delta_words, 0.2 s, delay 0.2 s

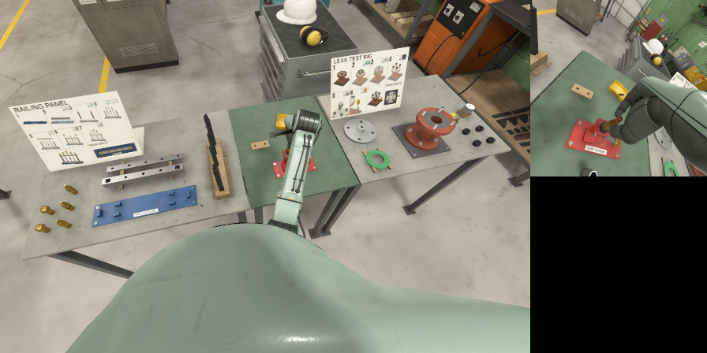R 100 733 608, 1 100 0, -3 0 100, 8, tips 19 37 149, 21 76 150, 8 52 89, -13 48 80. Base. Camera 1791, 0 86 52, 100 0 0

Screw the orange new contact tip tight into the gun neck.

R right 1 away 1 tipnear 1 ccw 34 tipleft 1t500500500i500500500m500500500r500500499 B500500500
